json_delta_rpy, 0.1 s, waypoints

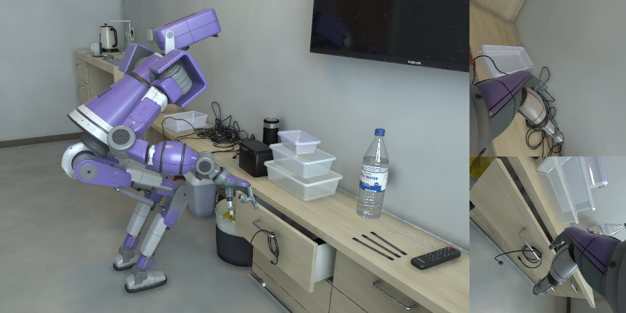R 242 -506 493, 7 -47 -88, 100 5 5, 60, tips 15 -4 124, 14 98 125, 7 43 74, -10 40 66. L 440 399 775, 78 -59 -23, -48 -79 38, 96, tips 15 12 123, 21 -106 124, 4 -106 125, -13 -107 122. Camera -477 -1629 1145, 49 81 -32, 86 -51 2

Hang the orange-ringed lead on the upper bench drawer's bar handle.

{"right": {"position": {"x": -16.5, "y": -2.2, "z": 15.0}, "rotation": {"roll": 3.4, "pitch": -1.2, "yaw": 0.2}, "grip": 0.66, "thumb": {"thumb_x": 0.0, "thumb_y": -2.9, "thumb_z": 0.0}, "index": {"index_x": 0.0, "index_y": 2.6, "index_z": 0.0}, "middle": {"middle_x": 0.0, "middle_y": -0.1, "middle_z": -0.2}, "ring": {"ring_x": 0.0, "ring_y": -0.1, "ring_z": -0.5}}, "left": {"position": {"x": 0.4, "y": 0.2, "z": -0.1}, "rotation": {"roll": -0.1, "pitch": -0.1, "yaw": -0.5}}}
